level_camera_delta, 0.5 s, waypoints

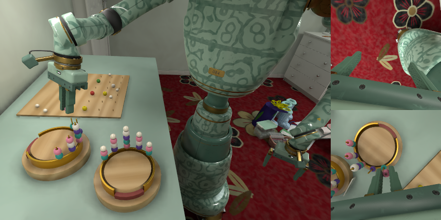R -261 331 450, -15 97 -20, -82 -1 57, 16. L 541 627 505, 1 100 0, -85 1 53, 110. Base. Camera 1282, 5 57 82, 100 -8 0

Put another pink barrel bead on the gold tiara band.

R506506493499498500484 L500500500 B500500500
